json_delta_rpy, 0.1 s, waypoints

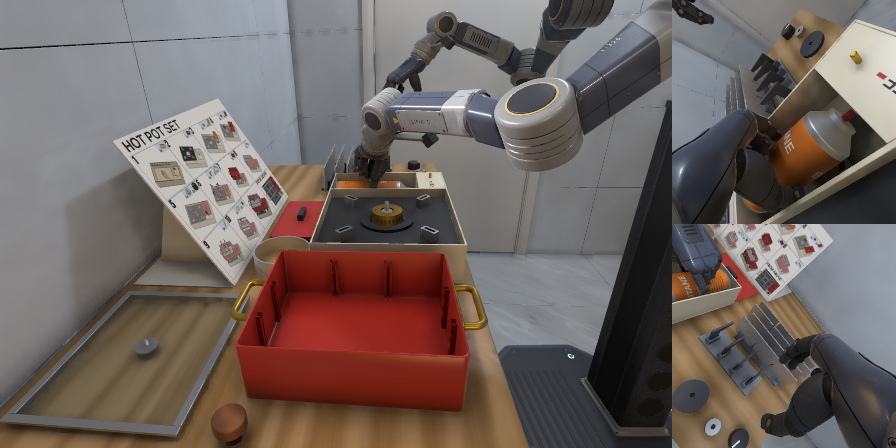R 440 -375 191, 0 0 -100, 97 26 0, 69, tips 15 5 124, 24 88 126, 6 88 125, -10 40 65, -21 39 59. L 542 -100 55, 23 -2 -97, 8 100 0, 39, tips 15 -10 125, 14 -84 126, 6 -45 63, -11 -43 56, -22 -41 51. Base. Camera 573 788 399, 6 -90 -43, -100 -4 -5

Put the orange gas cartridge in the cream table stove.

{"right": {"position": {"x": 0.0, "y": 0.2, "z": 0.2}, "rotation": {"roll": 0.0, "pitch": 0.0, "yaw": 0.2}, "thumb": {"thumb_x": 0.1, "thumb_y": 0.1, "thumb_z": 0.0}, "index": {"index_x": 0.0, "index_y": -0.5, "index_z": -0.1}, "middle": {"middle_x": 0.0, "middle_y": 1.0, "middle_z": 0.0}, "ring": {"ring_x": 0.0, "ring_y": 0.1, "ring_z": -0.8}, "little": {"little_x": -0.5, "little_y": 0.1, "little_z": -0.9}}, "left": {"position": {"x": -0.2, "y": 0.7, "z": -0.6}, "grip": 0.54, "thumb": {"thumb_x": -0.4, "thumb_y": 11.6, "thumb_z": -0.8}, "index": {"index_x": -0.1, "index_y": -9.9, "index_z": 0.0}, "middle": {"middle_x": 0.0, "middle_y": 1.0, "middle_z": 3.0}, "ring": {"ring_x": 0.0, "ring_y": 1.0, "ring_z": 2.0}, "little": {"little_x": 0.0, "little_y": 0.0, "little_z": 2.0}}, "base": {"forward": 0.2, "left": 0.0, "turn_left": 0.0}}
